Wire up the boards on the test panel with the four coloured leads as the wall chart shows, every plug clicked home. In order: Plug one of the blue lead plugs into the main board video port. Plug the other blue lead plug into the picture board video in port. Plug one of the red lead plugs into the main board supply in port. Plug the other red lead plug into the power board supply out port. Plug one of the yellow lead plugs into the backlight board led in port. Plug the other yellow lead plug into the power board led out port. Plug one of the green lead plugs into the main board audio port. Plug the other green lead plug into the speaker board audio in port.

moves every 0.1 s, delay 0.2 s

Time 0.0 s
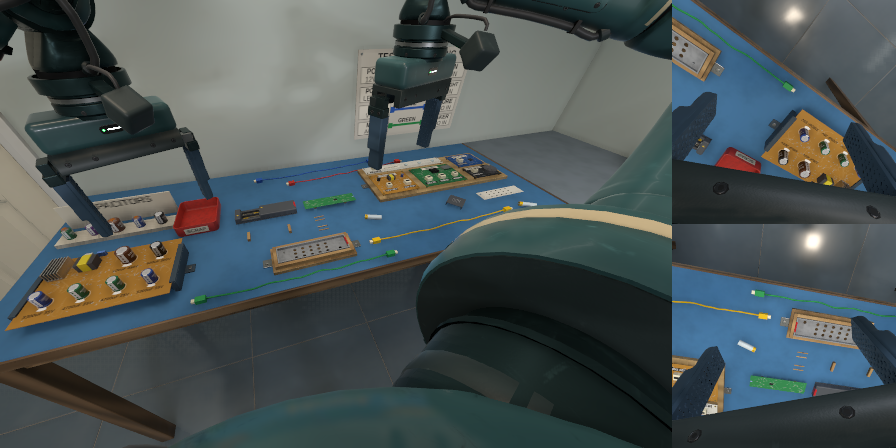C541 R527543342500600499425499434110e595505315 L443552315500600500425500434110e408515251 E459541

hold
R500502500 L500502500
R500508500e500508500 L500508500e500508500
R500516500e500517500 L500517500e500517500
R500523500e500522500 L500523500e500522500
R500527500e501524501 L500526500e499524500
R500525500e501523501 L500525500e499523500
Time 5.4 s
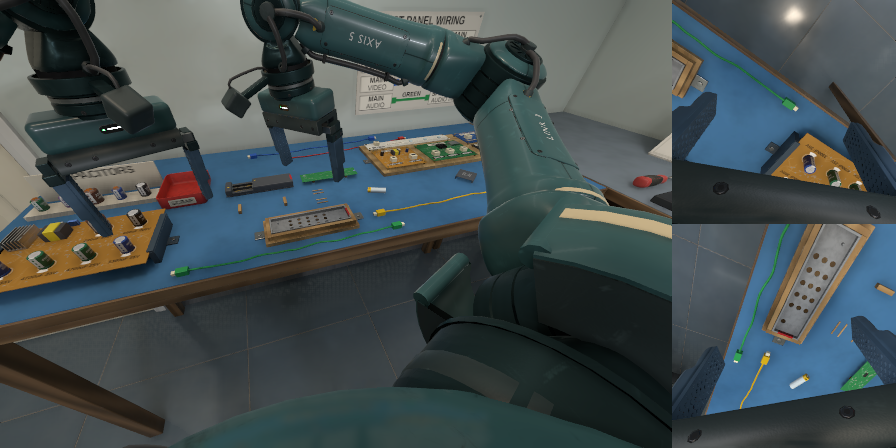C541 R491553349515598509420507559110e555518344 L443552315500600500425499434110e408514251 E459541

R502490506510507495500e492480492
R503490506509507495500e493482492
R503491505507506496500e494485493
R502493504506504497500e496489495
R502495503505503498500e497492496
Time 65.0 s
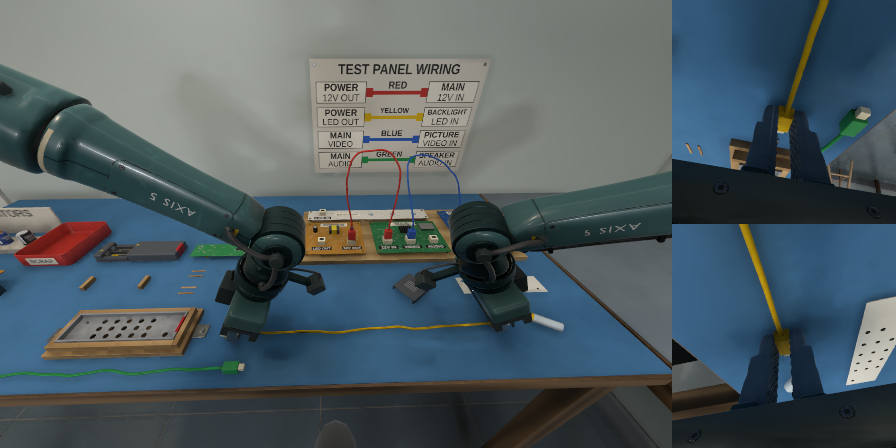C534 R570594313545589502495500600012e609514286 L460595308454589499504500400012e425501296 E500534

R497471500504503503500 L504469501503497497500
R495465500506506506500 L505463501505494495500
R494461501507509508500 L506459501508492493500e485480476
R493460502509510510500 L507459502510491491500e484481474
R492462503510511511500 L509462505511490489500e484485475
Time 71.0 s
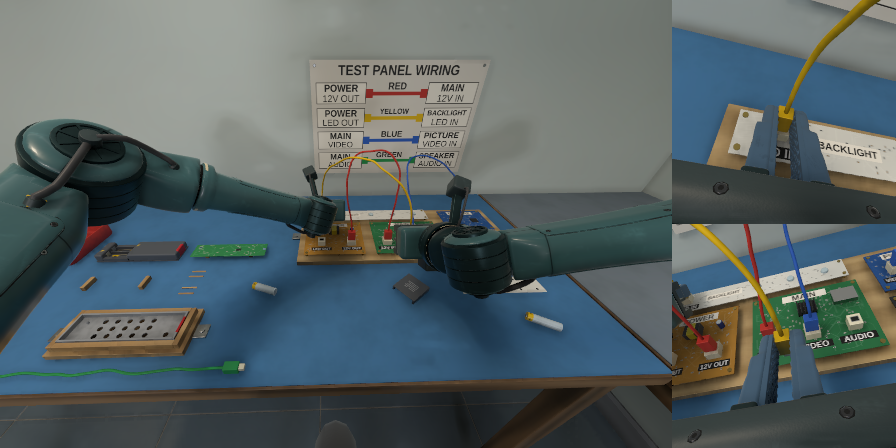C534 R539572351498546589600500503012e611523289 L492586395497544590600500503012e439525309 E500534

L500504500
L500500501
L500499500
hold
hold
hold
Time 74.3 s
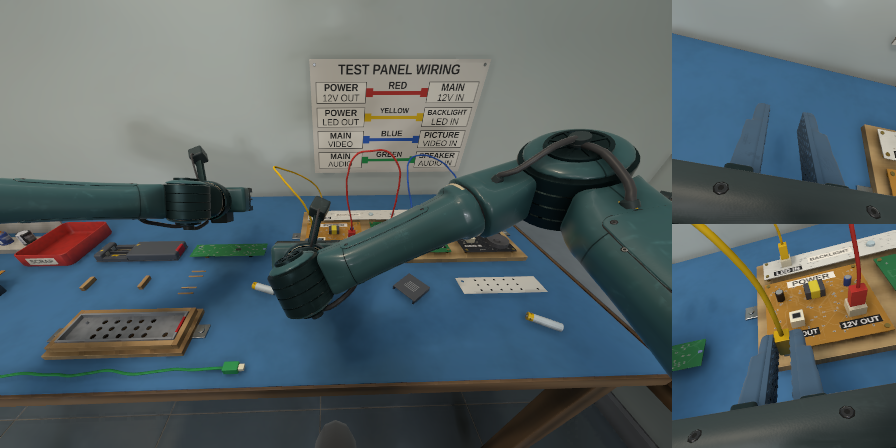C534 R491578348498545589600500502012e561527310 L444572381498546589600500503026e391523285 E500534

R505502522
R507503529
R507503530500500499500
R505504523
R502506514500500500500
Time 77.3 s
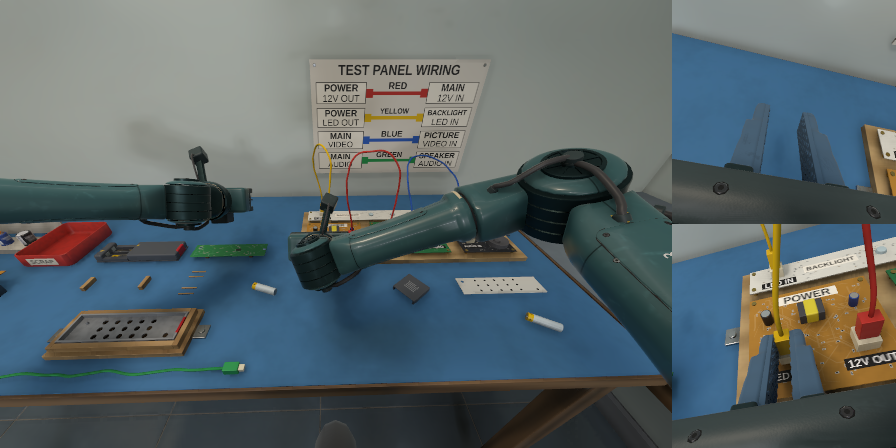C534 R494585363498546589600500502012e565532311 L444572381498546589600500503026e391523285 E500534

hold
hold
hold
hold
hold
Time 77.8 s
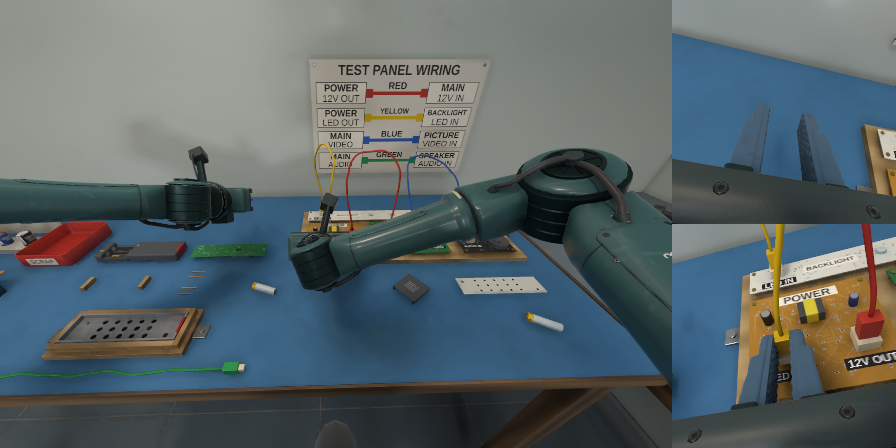C534 R494585363498546589600500502012e565532311 L444572381498546589600500503026e391523285 E500534

hold
hold
hold
hold
hold
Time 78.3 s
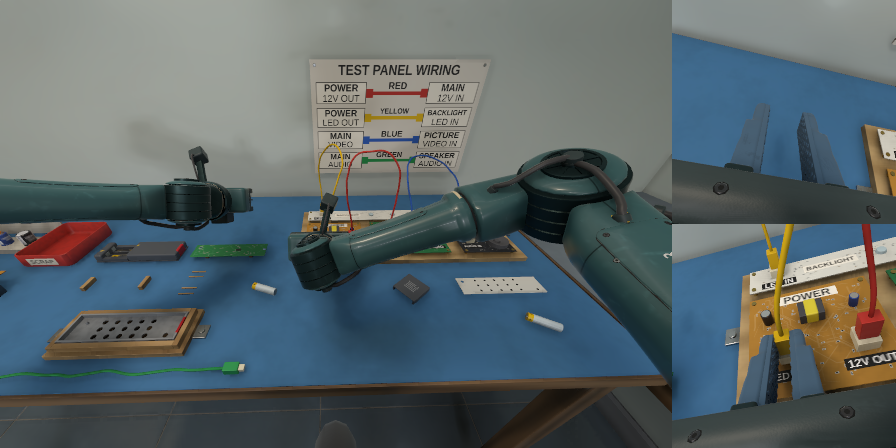C534 R494585363498546589600500502012e565532311 L444572381498546589600500503026e391523285 E500534

hold
hold
hold
hold
hold
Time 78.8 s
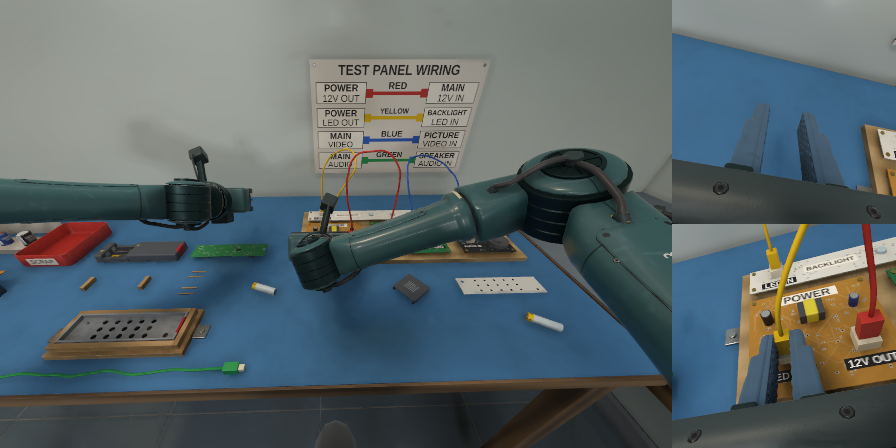C534 R494585363498546589600500502012e565532311 L444572381498546589600500503026e391523285 E500534

hold
hold
hold
hold
R501499501500500500514
hold
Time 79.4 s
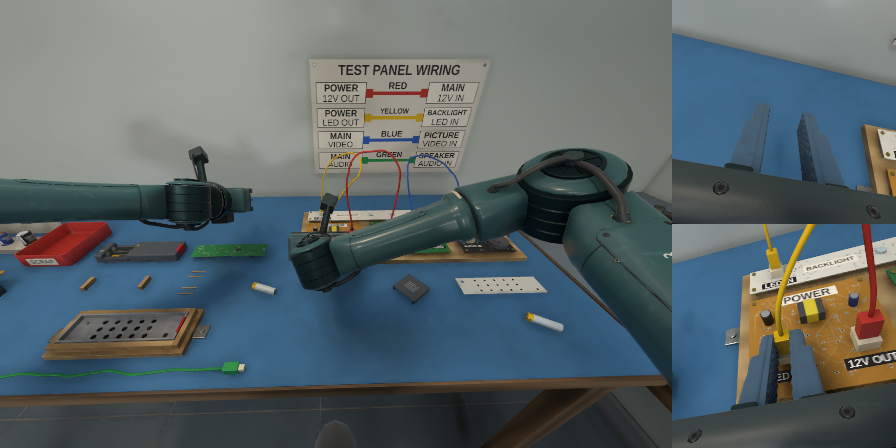C534 R494585363498546589600500502012e565532311 L444572381498546589600500503026e391523285 E500534

R500499500
hold
hold
R500498496
R500495491
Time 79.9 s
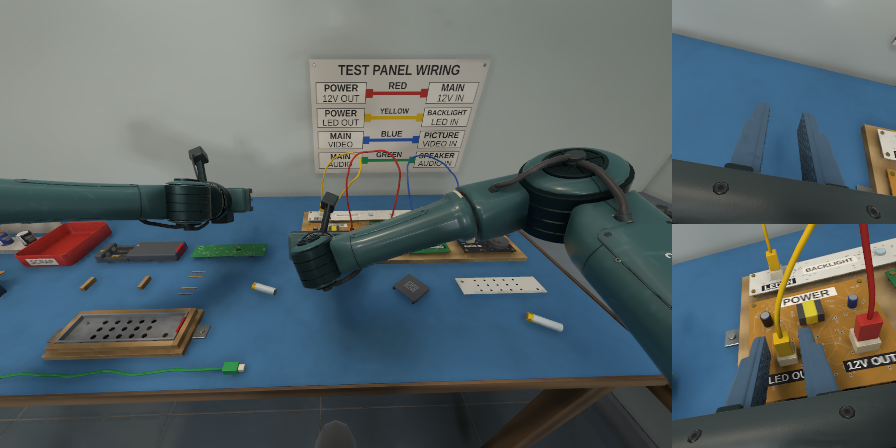C534 R494585363498546589600500502026e565532311 L444572381498546589600500503026e391523285 E500534

R502491483500500499500 L500499498500501500500
R506486475499499498495e507487497 L500499496499502501495
R515484473497497496500e518480494 L500497488496504504500
R528484477494494494500e533477490 L500494478493506507500e490496486
R538485481491492491500 L500492471491508508500e486496482
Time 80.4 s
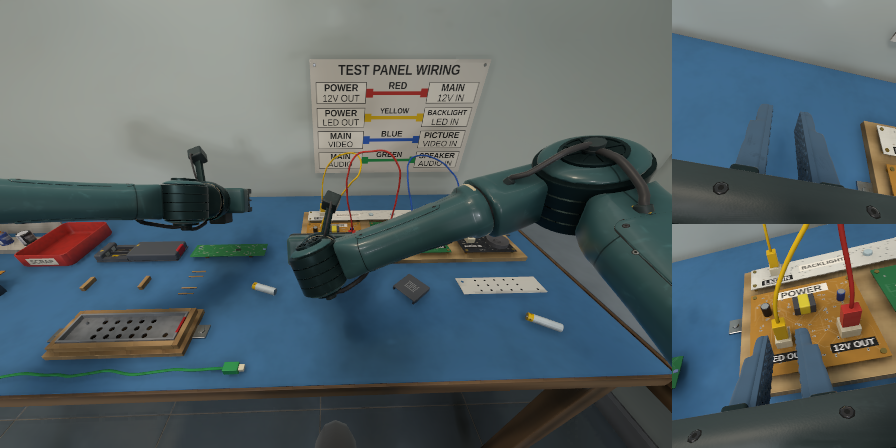C534 R496580355498547588600498504021e566529310 L444572379499548588600501501021e391523285 E500534

R544485484489490489500 L500492466490510510500e487490479
R546486485489490489500 L501491464489511511500e488490479
R547487486489490489500 L500491463489511511500e488496480
R547486486489489488500 L499491463489512511500
R547486485489489488500 L499492463488512511500
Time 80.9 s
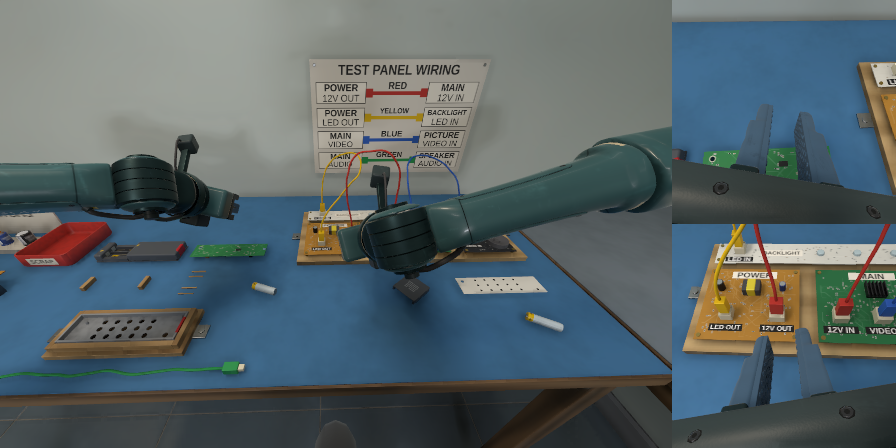C534 R518571345493562578596483522021e590517300 L444568362504563578597517482021e384519275 E500534

R547486485489490489500 L500491464488511511500
R548486486488490489500 L499490463489511511500
R546486487489490489500 L499491464489510510500
R545486487490490489500 L498492465489510510500e499491488
R538489489491492490500 L498492471491508509500
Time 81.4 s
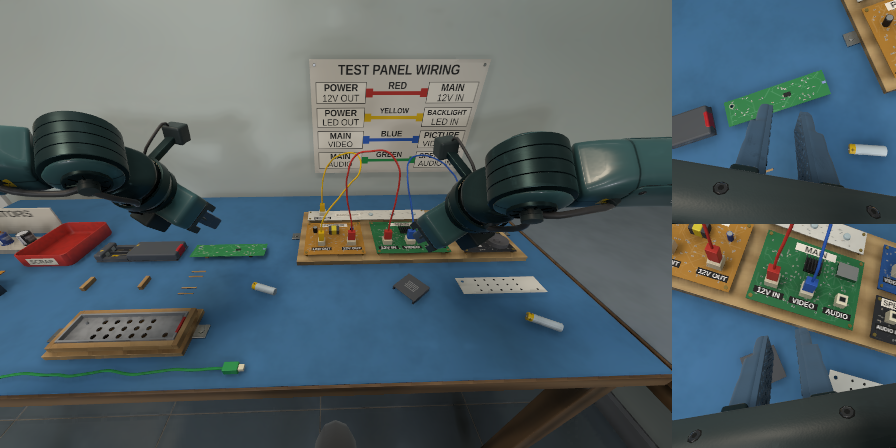C534 R543564337493578562584471546021e616514279 L443562342505578562585529457021e380516265 E500534

R527492492494495493500 L499494480493506507500
R514496497496497496500 L499498489
R506498499 L500499496498501501500
R501499500500500499500
hold
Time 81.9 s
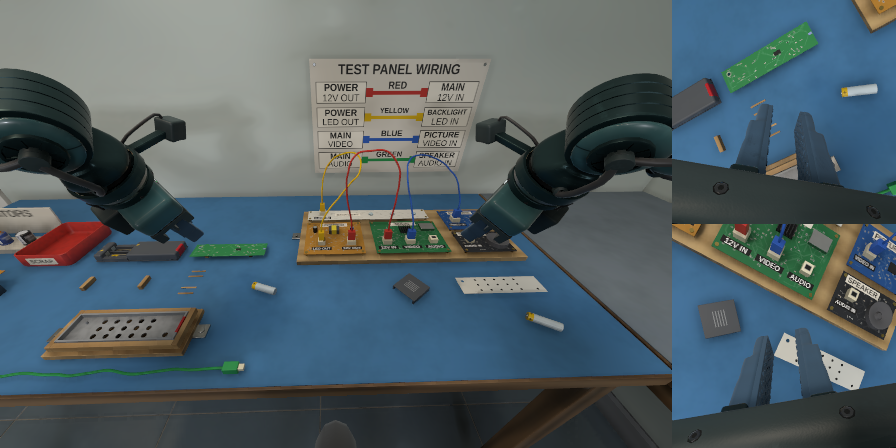C534 R558559332496586551574468560021e625518267 L443559330502585552576533444021e379513261 E500534

hold
B499502500
B495506500
B490512500
B485518500
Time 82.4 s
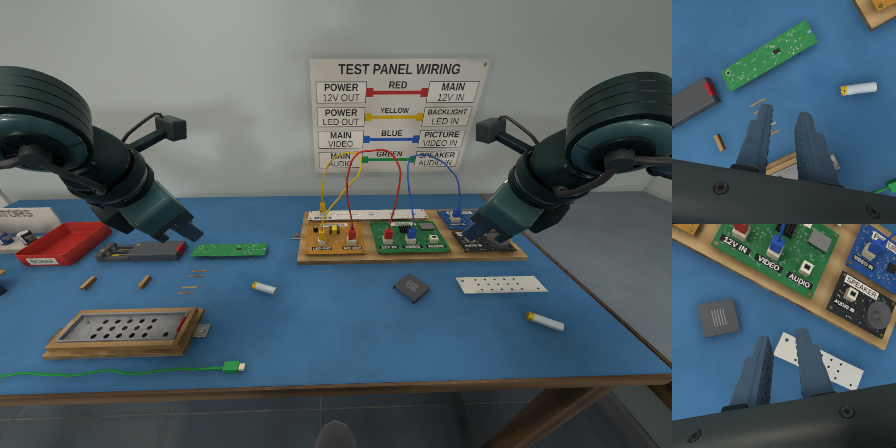C534 R558559332496586551574467559021e625518267 L443559330502586551576532443021e379513261 E500534

B481524500
B477528499
L499500500 B474531499
B472533500
B471535500
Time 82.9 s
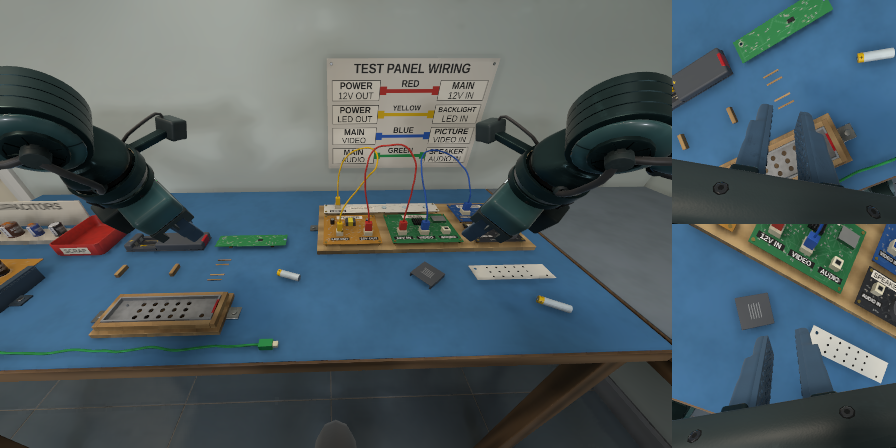C534 R558559332496586551574467559021e627518268 L443559330502586551576532443021e381513262 E500534

B471535500
B472534500
B474532499
B476529499
B479525500
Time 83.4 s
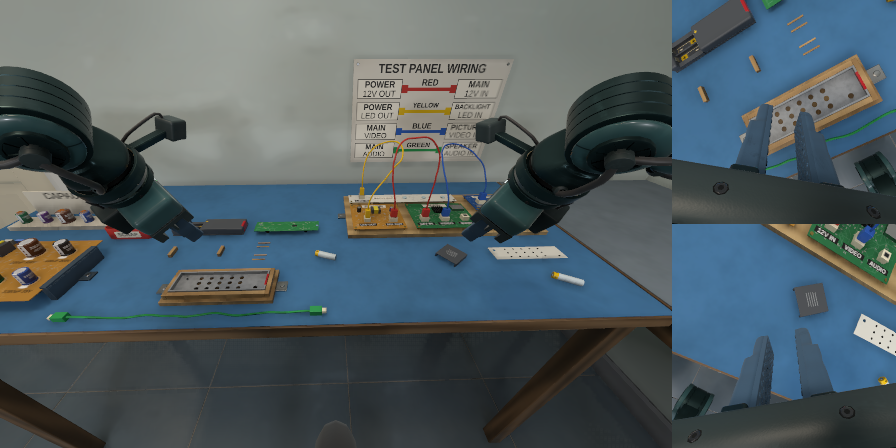C534 R558559332497586552574467559021e627518269 L443559331502586551576532443021e381513262 E500534

B483520500
B488515500
B493509500
hold
hold
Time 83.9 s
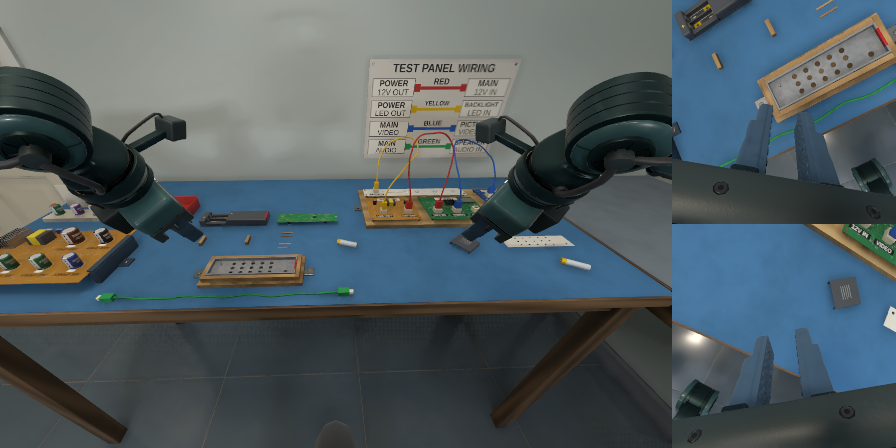C534 R558559332497586552574467559021e626518267 L443559331502586551576532443021e380513261 E500534

R500501500 L500500500
R495501499498498498500 L495501499498502501500
R489502499497496496500 L490503498496504503500
R482505499494494494500 L483506498494506506500
R475507498491492491500 L476507497492508509500
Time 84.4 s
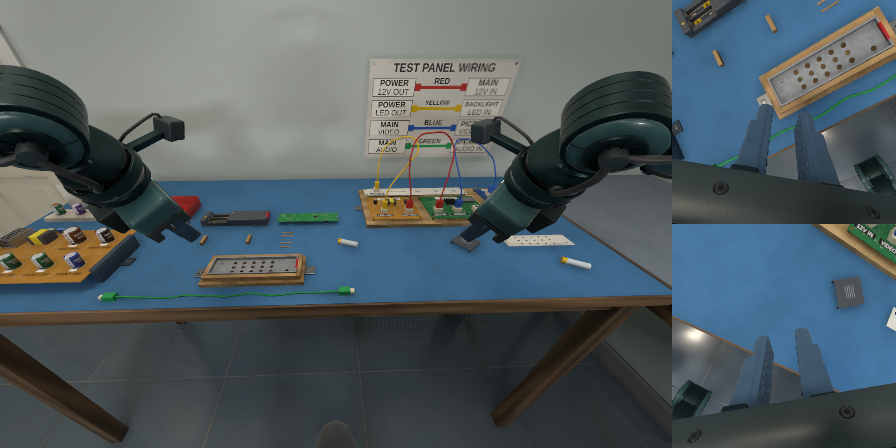C534 R557559332497587550572467561021e624517268 L441559330502587550574532441021e379514261 E500534

R471508496490490490500 L471507496490510510500
R470508496490489490500 L470508495489510510500
R470508497490489489500e463484528 L470508495489510511500
R469508497490489489500e460485527 L470508495489510511500
R470508497490490489500 L470507496490510510500
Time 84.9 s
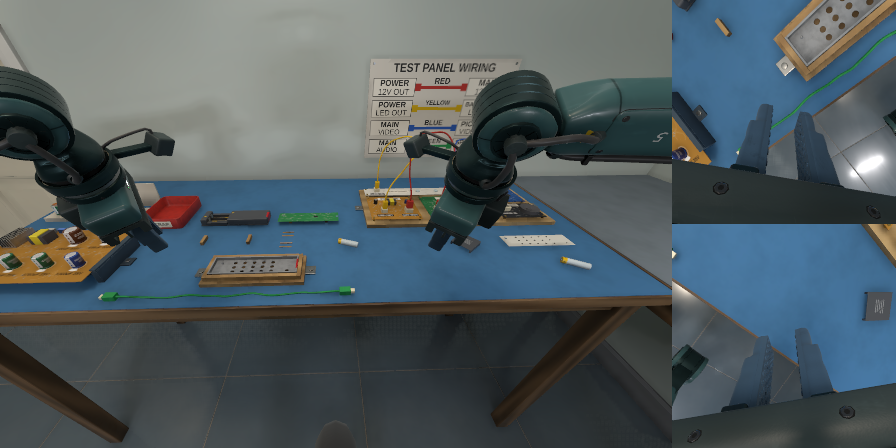C534 R542563330505594535554468578021e611509281 L427563328493594534558532425021e376517258 E500534

R470508497490489489500 L470507496490511510500
R470508497490489490500 L469507496489511511500e500500499
R471507497490490490500 L469507495489510511500e500499499
R471507497490490489500 L470506496490510511500e500501500
R470507497489489489500 L469507496490510511500e500502501
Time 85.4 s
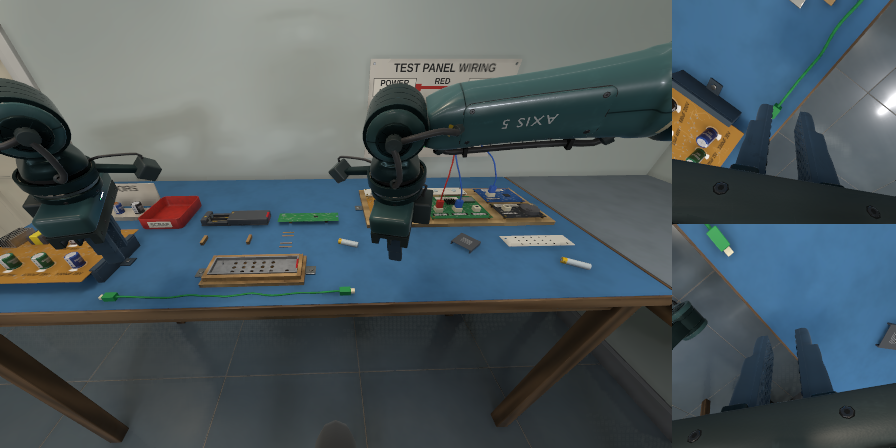C534 R526567328520596519530476592021e588504295 L411567325480596517535523409021e375519257 E500534

R471508498490489489500 L471508496489510510500e500501501
R473511498490489490500 L474511496489510510500e500502503
R479519498490490490500 L483519497490510510500e501506508
R484526498491491490500 L491525498491509510500e502508512
R490525499494493493500 L498524499493507508500
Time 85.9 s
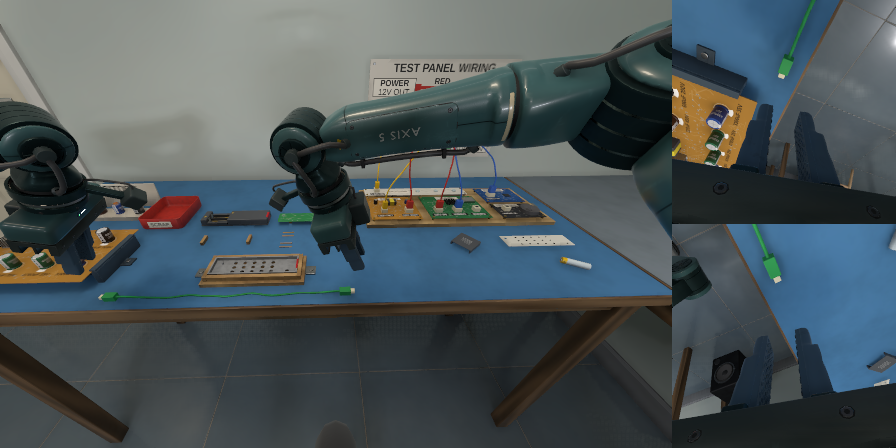C534 R510572327537593506507491599021e563507303 L395573323464593503514509401021e375520258 E500534

R495518499496495496500 L502518500496505505500
R499509500498497498500 L503509500
L501503500
L500501500500500500500
R500500500
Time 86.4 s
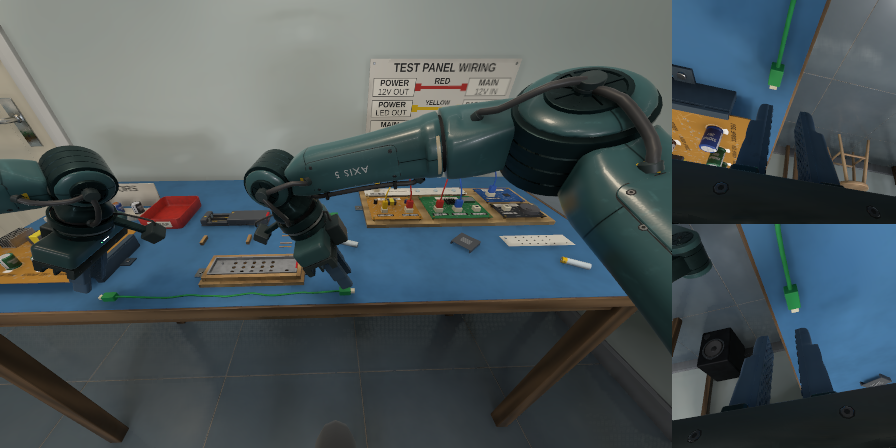C534 R506582326546589501496500600021e551515306 L395582323454589499503500400021e376522263 E500534

hold
hold
R500500499 L500499499
hold
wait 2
R499502503 L499503503
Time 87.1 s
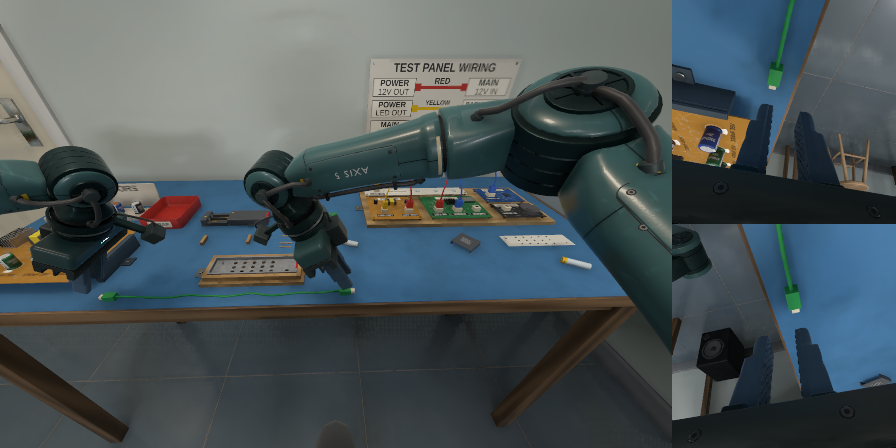C534 R506582326545589502496500600021e551515306 L395582322454589499503500400021e376522263 E500534

R498503506 L498506506
R498507508 L498510508499500500500
R499510509 L499513508e501509508
R499514506 L500516505e500510506
R499518502 L499518502
R500517500 L500517501
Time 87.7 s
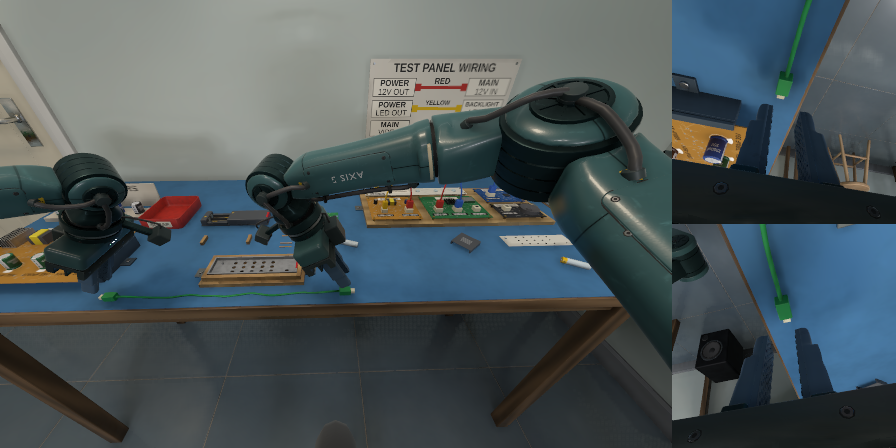C534 R506585329545589502496500600021e550517307 L394586325454589498503499400021e377524265 E500534

R500515499 L500515500
R499511499 L500511500e498510501
R500508500 L500508500
hold
L500501500
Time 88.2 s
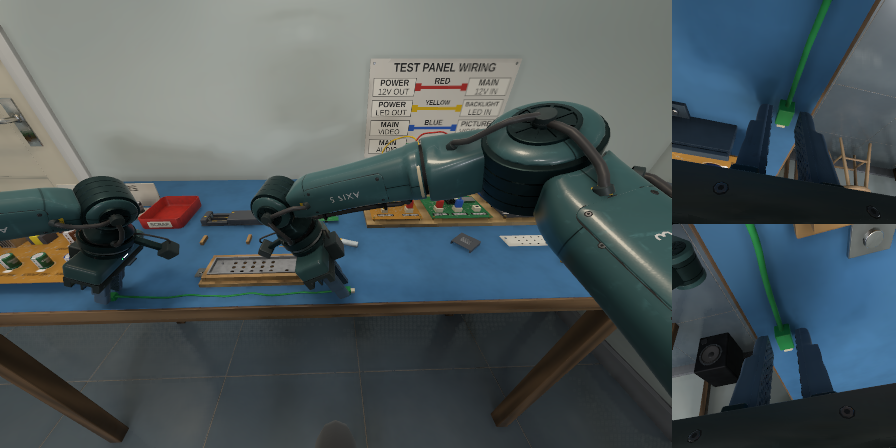C534 R505593330545589502496500600021e549521308 L394594326454589498503500400021e377528267 E500534

R500500500500500500479 L500500499500500500479
hold
L500500500
hold
hold
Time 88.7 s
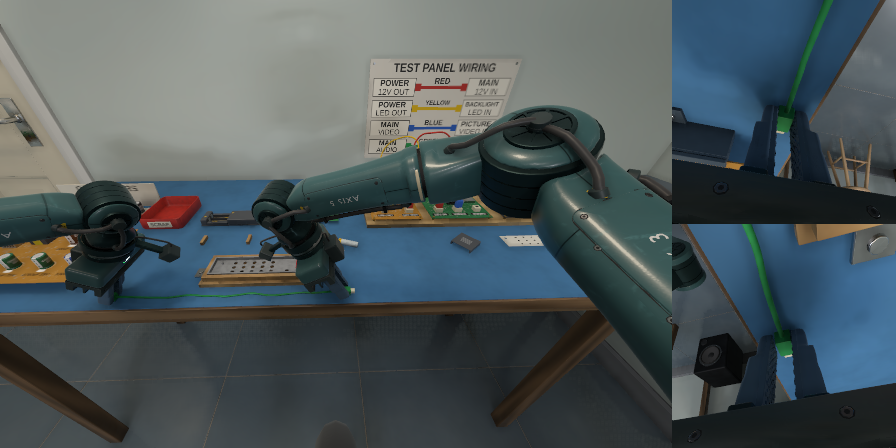C534 R505594330546589502496500600013e549522308 L394595326454589498503500400012e377529267 E500534

hold
R500495500501500501500 L501495500501500499500
R499489500501501501500 L501487500
R498479500502502502500 L502477500502498498500
R496471500503503503500 L503469501503496497500
R495465500505506506500 L505463500505494495500
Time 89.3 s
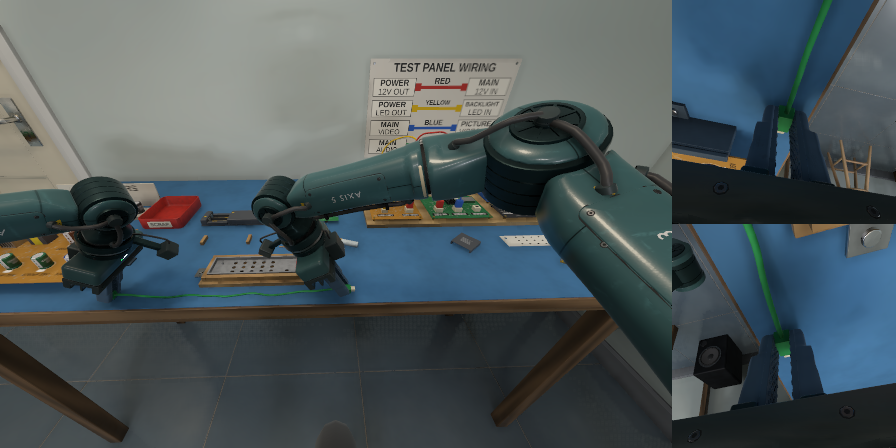C534 R505592330545589502497499600012e549521308 L394593326455589499503500400012e376528266 E500534

R494461501507508508500 L506459501508492492500
R494460502509510510500 L509459502510491490500
R496462503511511511500e516475489 L513462503510490490500
R503472505511511511500e521480490 L522472506510489490500
R511482508510511511500e528487492 L530482508511489489500
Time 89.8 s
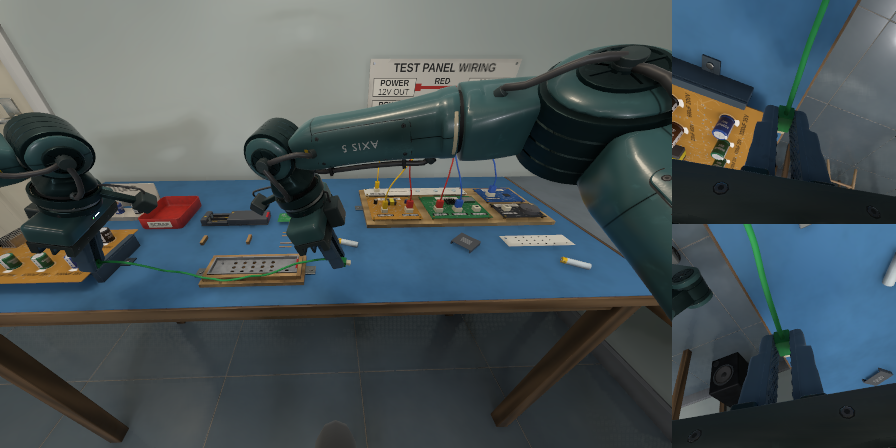C534 R502573330534594508510488599012e555510304 L397573327466594506516512402012e375526261 E500534

R517490510510511512500 L537490511511489489500
R519494511510511511500 L541493512511489489500e506492509
R520496511511511511500 L543495512511489489500e507490509
R520496511511510511500 L541496512511490489500
R521495512511510512500 L541495512511490489500
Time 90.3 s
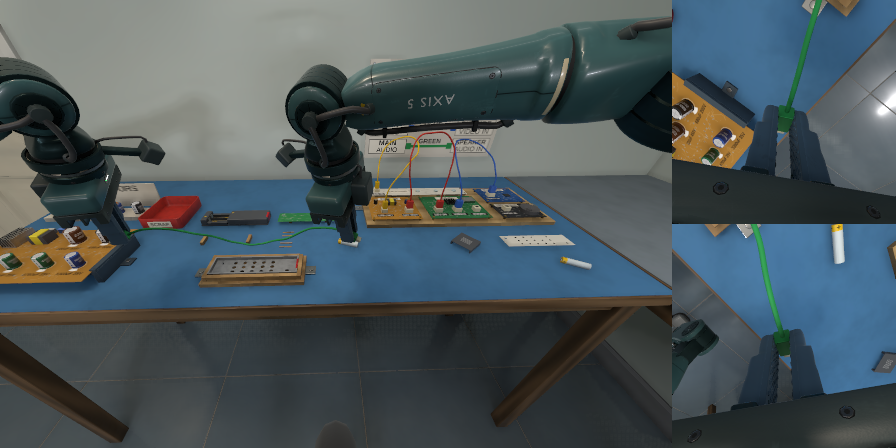C534 R508563335517596522535474590012e570503300 L414563331483596520540526412012e377522263 E500534

R521495512510511511500 L542495512511489489500
R521495511510511511500 L542495513511489489500
R521495511511511511500 L541495513512489489500
R521496511511511511500 L541495512512489489500e513490514
R521497512510511511500 L543497512511490489500e516489516
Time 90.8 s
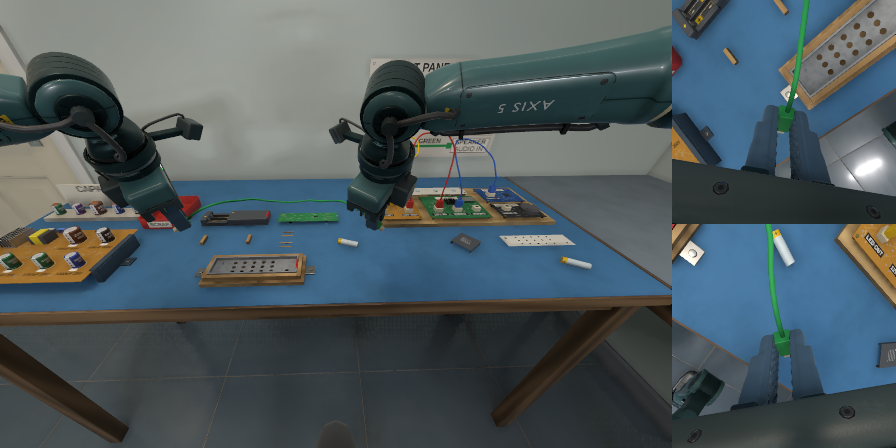C534 R520560341503592539558467574012e589503294 L437560338496592538563532429012e382517270 E500534

R520499512510510511500 L543499513511490489500e519490519
R520501512511510511500 L544501513511489489500
R520502511511511512500 L545502513511489489500
R520503511510511512500 L545502513511489489500
R520502512510511511500e519511488 L544502513511489489500
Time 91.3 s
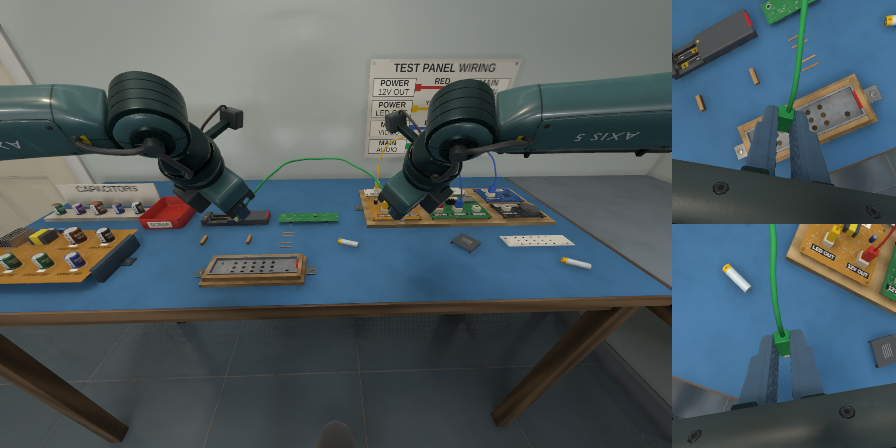C534 R531559348494581558579468553012e604508287 L461559346503582557581531451012e392512280 E500534

R521502512511511511500 L544502512511489489500
R521502511511511511500 L545502512512489489500e539497524
R521502511511511511500 L545502513512489489500e543499523
R521502511511510511500 L544502513511489489500e545504522
R521502511510510511500 L543502512511489489500e547507520
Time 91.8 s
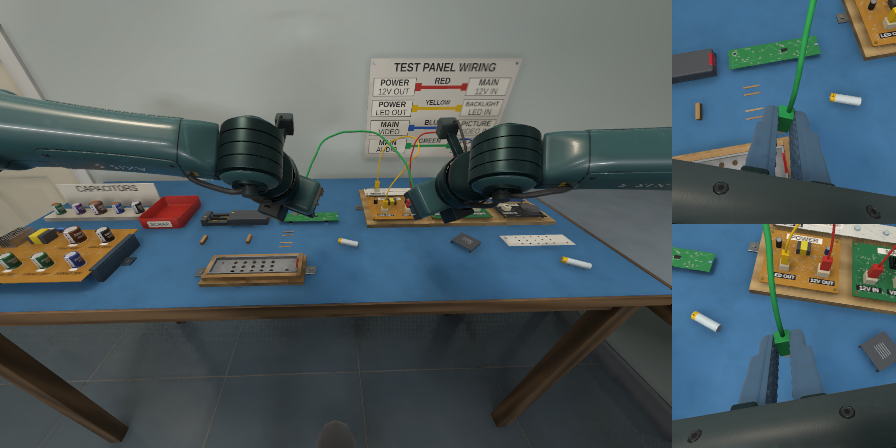C534 R543560354492567574593479529012e614515281 L486560353505567574595521475012e411510295 E500534

R521502511510510511500 L542501512511490489500e547508516
R519502510510510510500 L540501511510491490500
R515501507507508508500 L531501508508493492500
R510500505505505505500 L520501505506495495500
R505500502 L509500502
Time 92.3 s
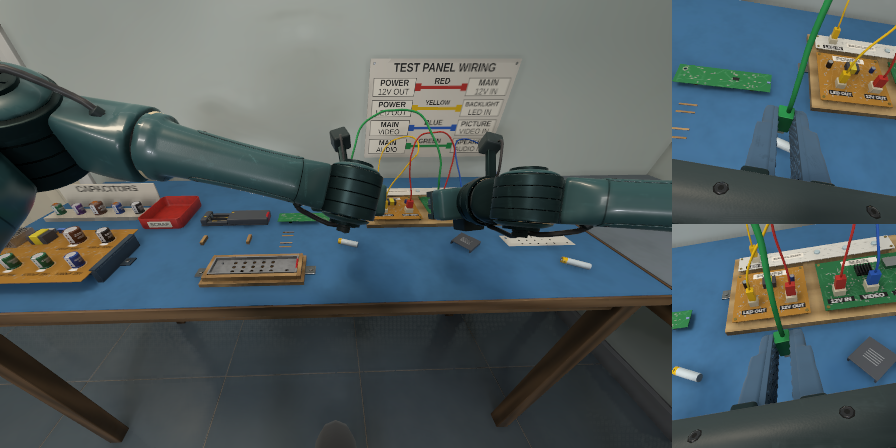C534 R554562361496550587600496507012e621524277 L509561360501550587600504497012e436514305 E500534

hold
R500500500500501500500
hold
hold
hold
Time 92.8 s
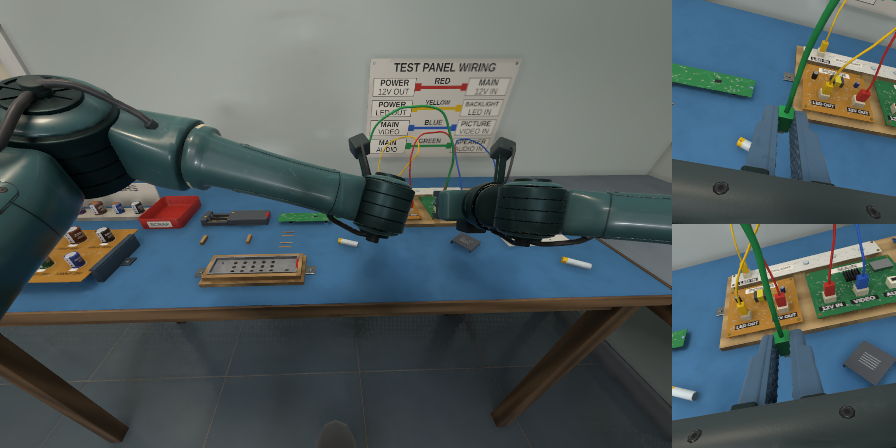C534 R557562362498545589600500502012e623526276 L514561361499545589600500501012e443516306 E500534

B500499500
B501496500
B502492500
B503488500
B504484500
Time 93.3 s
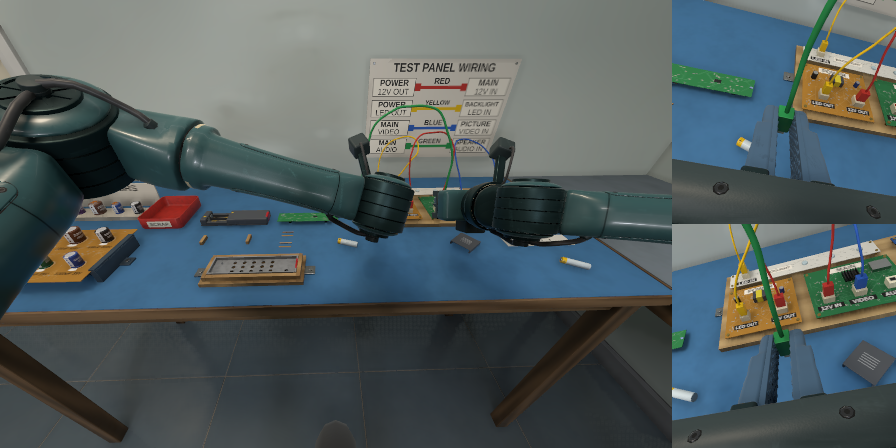C534 R557562362499545589600500501012e623526276 L514561361499545589600500501012e443516306 E500534

B505481500
B505479500
B506476499
B507473499
B508471500
